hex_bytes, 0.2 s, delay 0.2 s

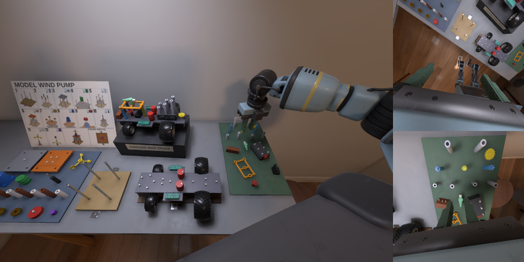R 224 425 446, 0 100 -1, 98 0 20, 26. L -298 71 80, 0 100 0, 94 0 34, 110. Base. Head -20 45. Camera 535, 0 71 71, 100 0 0

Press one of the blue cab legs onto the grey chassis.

91E9858417FB8028C1C39800800800800800800000800800800800800
